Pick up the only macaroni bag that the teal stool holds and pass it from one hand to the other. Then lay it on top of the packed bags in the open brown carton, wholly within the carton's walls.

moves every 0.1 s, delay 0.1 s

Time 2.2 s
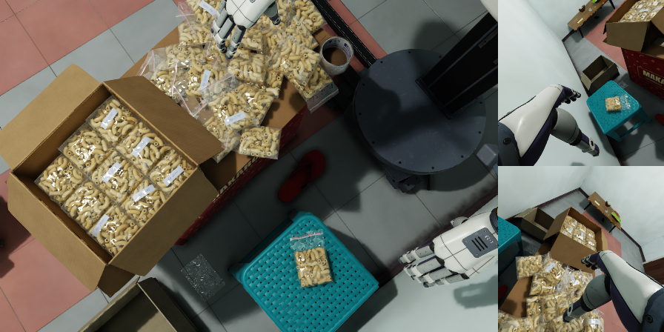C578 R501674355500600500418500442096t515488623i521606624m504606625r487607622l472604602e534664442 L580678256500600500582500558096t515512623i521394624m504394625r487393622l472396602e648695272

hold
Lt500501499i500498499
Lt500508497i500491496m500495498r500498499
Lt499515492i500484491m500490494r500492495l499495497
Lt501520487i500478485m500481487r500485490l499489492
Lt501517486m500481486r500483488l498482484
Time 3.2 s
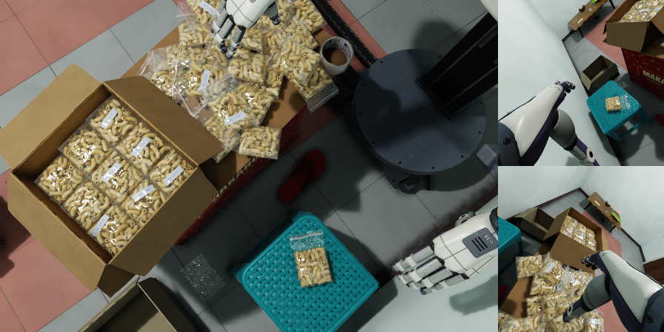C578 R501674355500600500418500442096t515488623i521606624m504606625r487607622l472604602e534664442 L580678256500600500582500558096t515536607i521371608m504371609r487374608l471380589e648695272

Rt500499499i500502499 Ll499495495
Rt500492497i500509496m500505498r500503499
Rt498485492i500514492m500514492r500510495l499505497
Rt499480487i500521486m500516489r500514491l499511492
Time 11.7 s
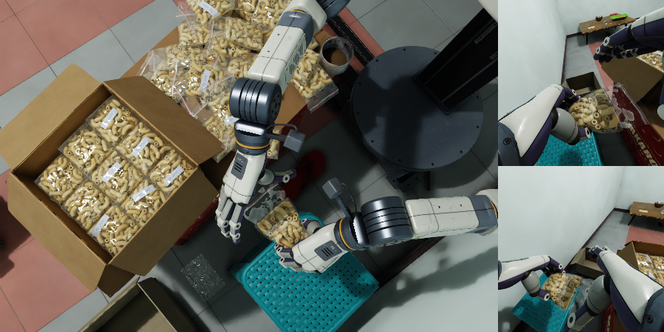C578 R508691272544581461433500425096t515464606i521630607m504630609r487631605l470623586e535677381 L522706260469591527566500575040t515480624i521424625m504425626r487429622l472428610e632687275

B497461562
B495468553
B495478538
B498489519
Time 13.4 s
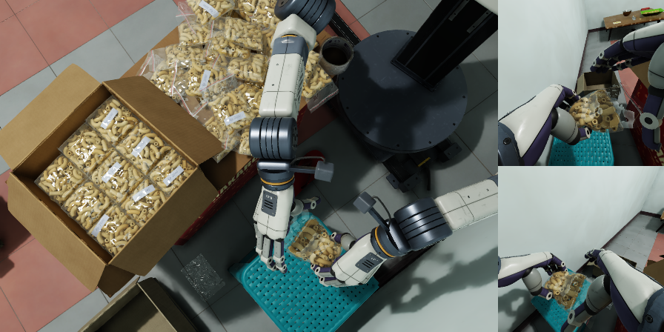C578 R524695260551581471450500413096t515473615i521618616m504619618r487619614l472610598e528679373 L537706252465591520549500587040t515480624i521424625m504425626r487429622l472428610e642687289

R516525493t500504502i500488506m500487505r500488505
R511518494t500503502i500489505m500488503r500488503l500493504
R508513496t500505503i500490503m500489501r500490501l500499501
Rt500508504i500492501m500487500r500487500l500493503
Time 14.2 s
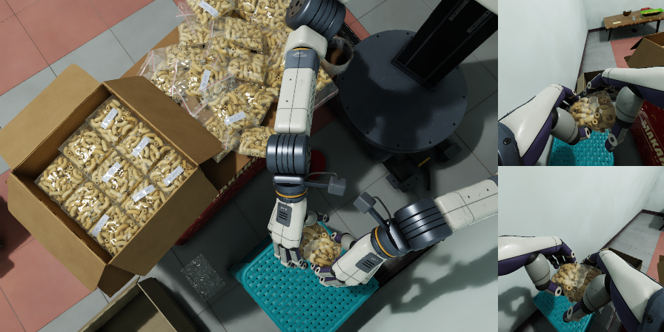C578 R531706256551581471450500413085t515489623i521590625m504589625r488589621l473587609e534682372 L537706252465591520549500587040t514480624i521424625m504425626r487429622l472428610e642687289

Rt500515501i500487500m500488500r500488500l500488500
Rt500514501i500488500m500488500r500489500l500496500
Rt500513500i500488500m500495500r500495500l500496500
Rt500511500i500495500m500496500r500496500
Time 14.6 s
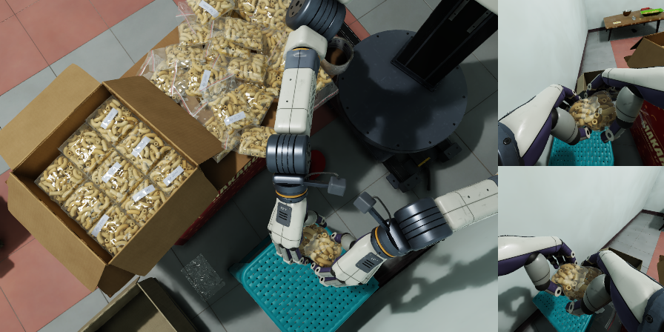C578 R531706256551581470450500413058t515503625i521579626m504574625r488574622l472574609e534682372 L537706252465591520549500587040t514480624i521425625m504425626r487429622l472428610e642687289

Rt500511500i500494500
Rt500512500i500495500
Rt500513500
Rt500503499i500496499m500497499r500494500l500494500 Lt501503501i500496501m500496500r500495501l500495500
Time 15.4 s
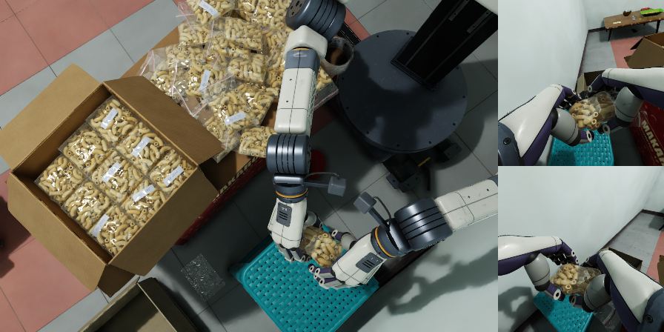C578 R531706256551581471450500413038t515516625i521571625m504567626r487564622l472565609e534682372 L537706252465591520549500587071t515495625i521408627m504409627r487411624l472412608e642687289

Rt500504499l500498500 Lr500491498l501492496
Rt500504499i500496499m500498499r500499500 Lm500496499l500494497
Ri500496500 Lm500499499
Rr500499500
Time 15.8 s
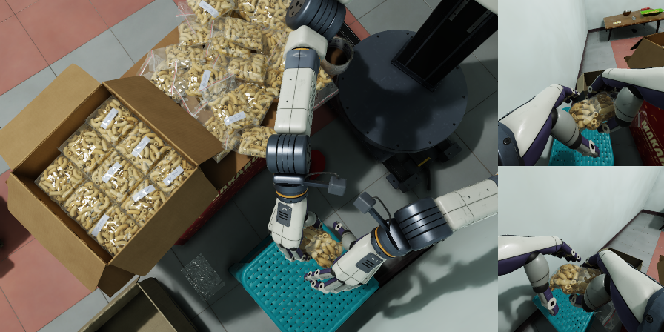C578 R531706256551581471450500413035t515517624i521569625m504565625r487562622l472563609e534682372 L537706252465591520549500587096t515514622i521392623m504392625r487392621l472395602e642687289

Rt500504500m500499500r500499500
Rl500499500
Rm500499500r500499500
R497498501t500505500i500496499m500498500r500498500l500498500 L501497499
R493495502 L503492498
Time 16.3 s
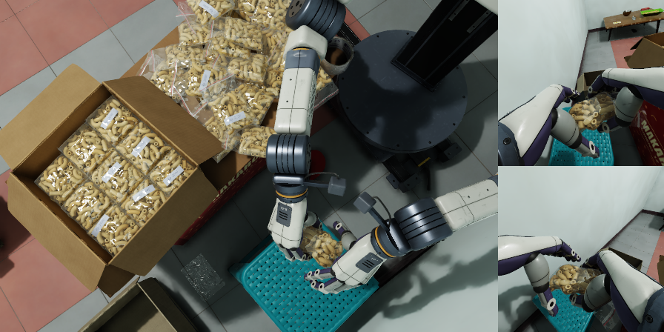C578 R531706256551581471450500413034t515518624i521568626m504564625r487561622l472562609e534682372 L537706252465591520549500587096t515514622i521392624m504392624r487391621l472393601e642687289

R485489505500501500500t500504500 L507481496
R477483509500503500500r500499500 L510471495
R466478513500508501500r500499500 L512465494
R458475516500512501500m500499500 L512464495
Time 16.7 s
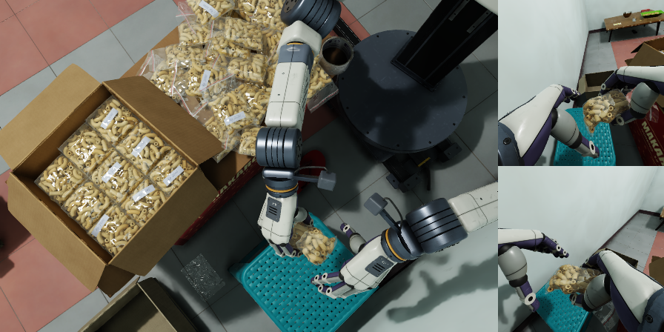C578 R524701259550581469448500415032t515518625i521567625m504563625r487559622l472561609e531681373 L540698250465591520549500587096t515514622i521392624m504392624r487391621l472393601e643685287

R451474519500516501500l500499500 L510469496
R448475520500518501500 L506478498
R447478521499519501500m500499500r500499500 L503488499
R446481521499520501500
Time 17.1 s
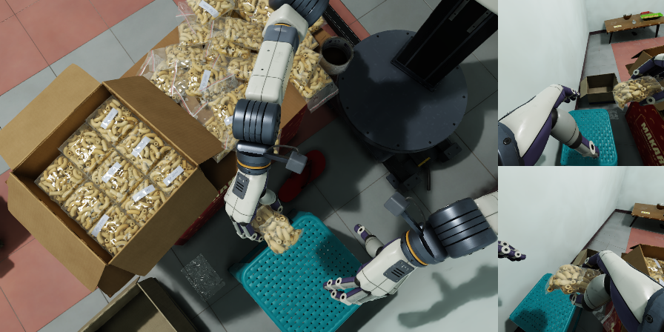C578 R505692266541582459430499428032t515518625i521567625m504563626r487559622l472560609e525679379 L543687249465591520549500587096t515514622i521392624m504392624r487391621l472393601e643682284

R446484521500520501500
R445486521500521502500
R445488521500522502500
R446491521500521502500e490492507
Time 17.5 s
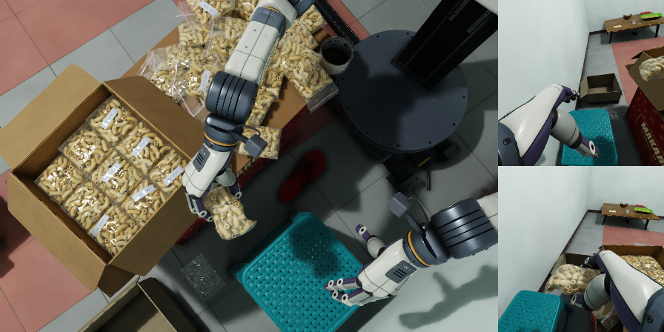C578 R483685274527582449413497450032t515518625i521567625m504563626r487558622l472560609e520677383 L544687249465591520549500587096t515514622i521392624m504392624r487391621l472393601e643682283

R445492521500521501500e490491505
R444495521500521502500e491490502
R444499521500521502500e493491499
R444502521500520502500e494490498
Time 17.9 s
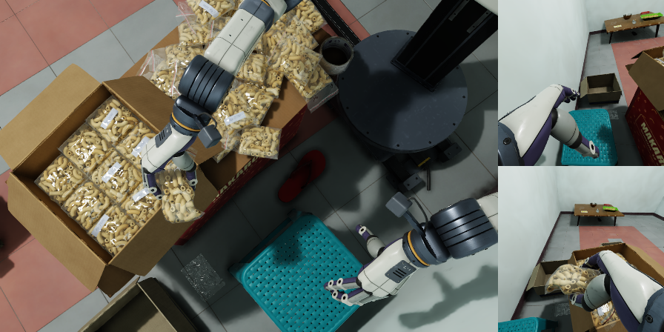C578 R461683282510582444403495476032t515518625i521567625m504563626r487558622l472560609e517674385 L543687249465591520549500587096t515514622i521392624m504392624r487391621l472393601e643682283

R444508521500519501500e494489496
R445514520500518501500
R455527517500515501500
R467540512500511501500
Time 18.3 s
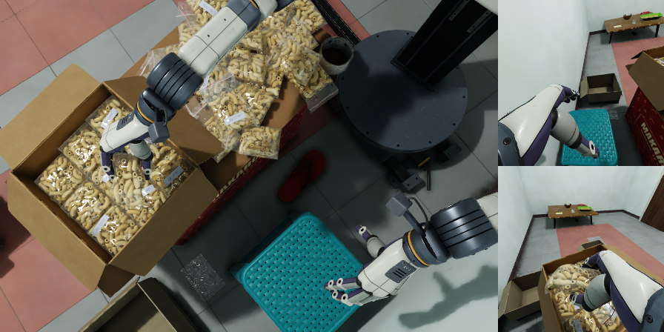C578 R439687290495582443400494501032t515518625i521567625m504563626r487558622l472560609e514669383 L543687249465591520549500587096t515514622i521392624m504392624r487391621l472393601e643682283

R481548507500506501500
R492548502
R499542500
R501535500
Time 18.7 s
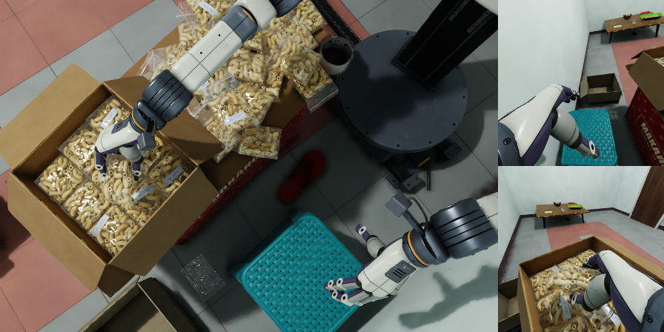C578 R432704293490582443401493508032t515518625i521567625m504562626r487558622l472560609e516670381 L543687249465591520549500587096t515514622i521392624m504392624r487391621l472393601e643682283

R501524500
R501516500
R500507500
hold
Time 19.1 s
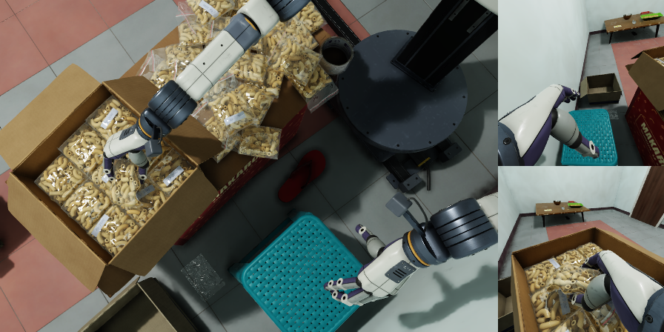C578 R432713293490582444401493508032t515518625i521567625m504562626r487558622l472560609e518671379 L543687249465591520549500587096t515514622i521392624m504392624r487391621l472393601e643682283

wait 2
R500500500i500497500
hold
Rt500500501i500502501m500504501r500505501l500505501
Rt500488501i500517502m500520502r500519503l497519502
Rt500478500i500529500m500530501r500533501l499530499
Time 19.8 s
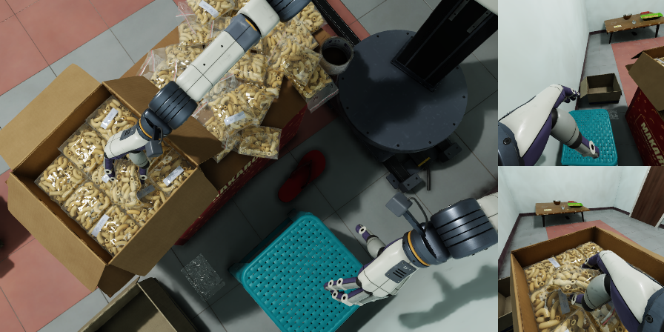C578 R432713293490582444401493508033t515518625i521568626m504563626r487559622l472561610e518671379 L543687249465591520549500587096t515514622i521392624m504392624r487391621l472393601e643682283

Rt501478499i500529498m500532498r500534499l499530496
Rr500524497l503519495
Rt500494499i500507499r500513498l502511495
Rr500505499l502506497
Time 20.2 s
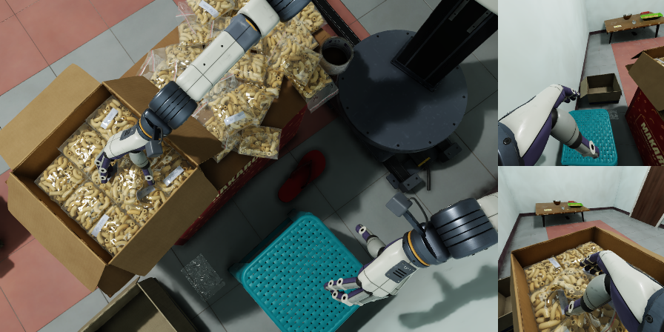C578 R432713293490582444401493508089t515494625i521599626m504598626r487596623l471595607e518671379 L543687249465591520549500587096t515514622i521392624m504392624r487391621l472393601e643682283

hold
R500497501i500499500
R500492503l499502499
R502482506
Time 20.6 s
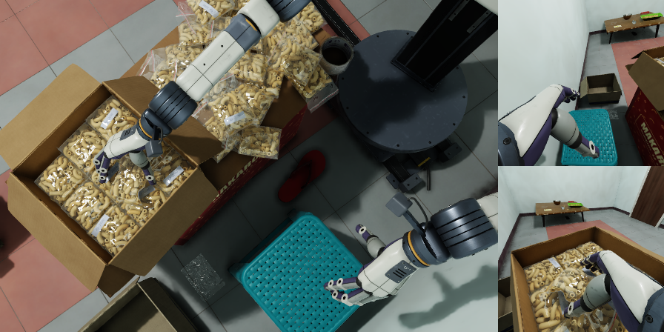C578 R432713293490582444401493508092t515493624i521600626m504600625r487601622l473599605e518671379 L543687249465591520549500587096t515514622i521392624m504392624r487391621l472393601e643682283

R504472509
R508462513e494506523
R512458516e493505525
R517456517e494506526
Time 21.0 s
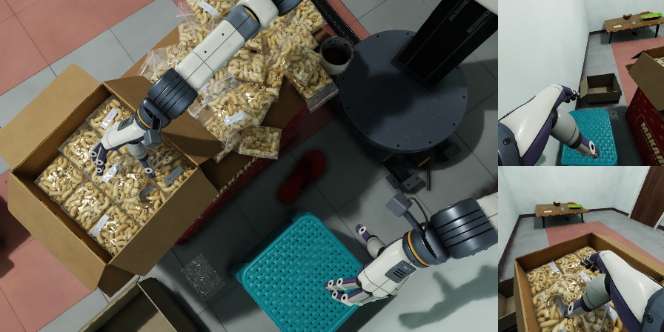C578 R433703296490582444401493508092t515493624i521600626m504600625r487601622l472599605e517673385 L543687249465591520549500587096t515514622i521392624m504392624r487391621l472393601e643682283

R521457518500500500500e496506523
R525461517e497506522
R528464517
R526473514
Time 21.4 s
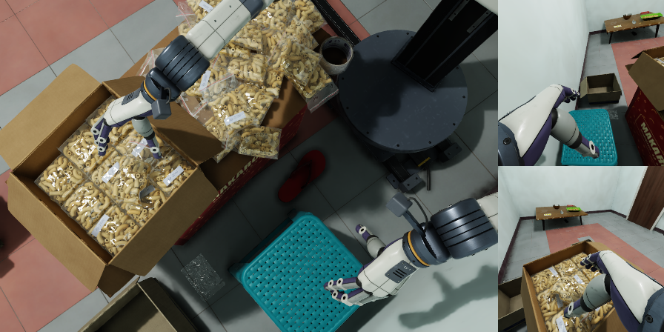C578 R441687303489582444401493509092t515493624i521600626m504600625r487601622l472599605e515676394 L543687249465591520549500587096t515514622i521392624m504392624r487391621l472393601e643682283

R519482510
R511491505
hold
hold
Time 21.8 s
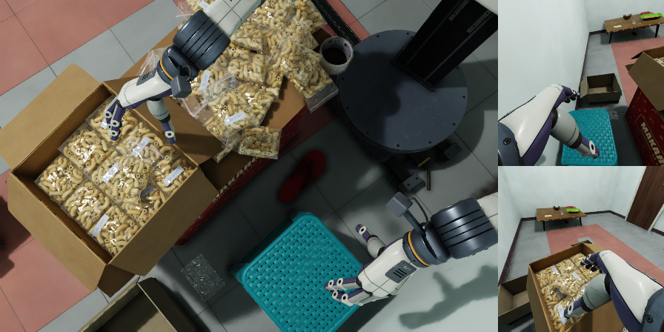C578 R449678307489582444401493509092t515493624i521600626m504600625r487601622l472599605e515677399 L544687249465591520549500587096t515514622i521392624m504392624r487391621l472393601e643682283

hold
hold
hold
hold
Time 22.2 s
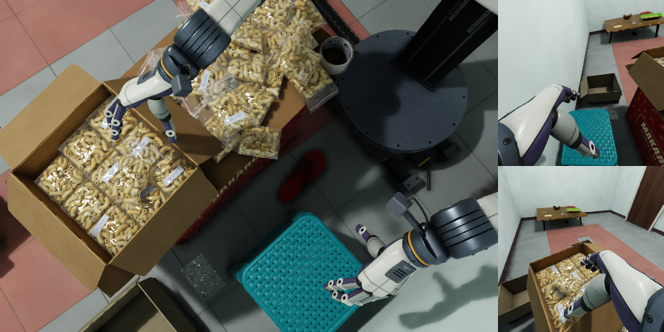C578 R449678307489582444401493508092t515493624i521600626m504600625r487601622l472599605e515677399 L543687249465591520549500587096t515514622i521392624m504392624r487391621l472393601e643682283

hold
hold
hold
hold
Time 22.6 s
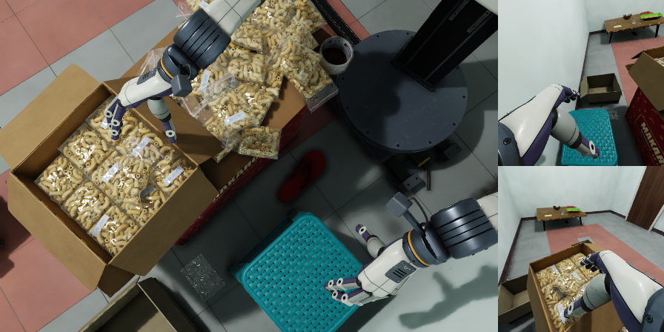C578 R449678307489582444401493508092t515493624i521600626m504600625r487601622l472599605e515677399 L543687249465591520549500587096t515514622i521392624m504392624r487391621l472393601e643682283

done
